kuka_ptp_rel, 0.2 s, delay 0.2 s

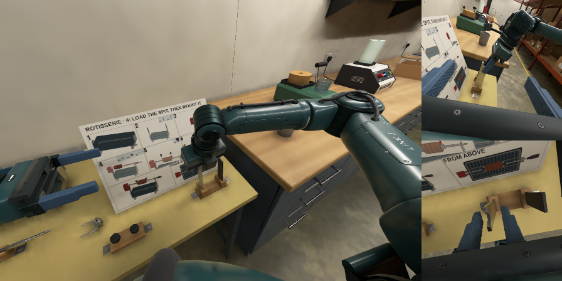R joints 91 33 -92 116 74 -83 -111, 436 -73 142, 29 6 -95, 26 -96 2, 30. L joints 6 37 11 125 -67 69 -39, 382 164 266, 26 -96 -7, -96 -26 10, 110. Torso joints 388. Base. Head -15 38. Camera 113 -22 509, 76 -20 -62, -25 -97 0

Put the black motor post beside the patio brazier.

R: PTP_REL {A1 -0.44, A2 -0.14, A3 -0.30, A4 -0.48, A5 -0.53, A6 0.41, A7 -0.21}
